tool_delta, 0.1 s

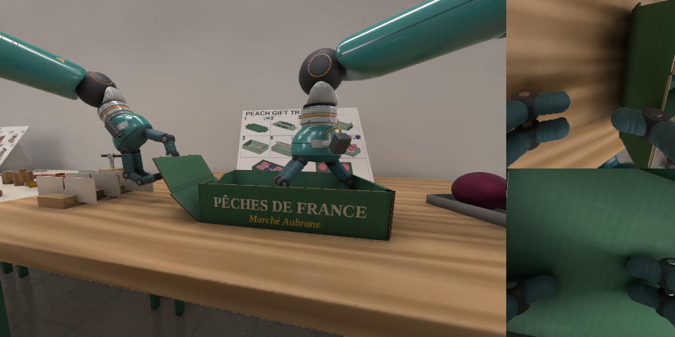R 110 109 302, -2 100 0, -99 -2 -13, 55, tips 0 -36 133, 12 36 136, -12 37 136. L -191 53 357, 63 77 -12, 75 -64 -16, 30, tips 0 24 130, 12 -23 131, -12 -23 131. Base. Camera 117, 0 12 99, 100 0 0

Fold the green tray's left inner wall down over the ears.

R500500515503501500513t500497502i500510504m500509504 L504523525500500500501t500500501i500500500m500500500
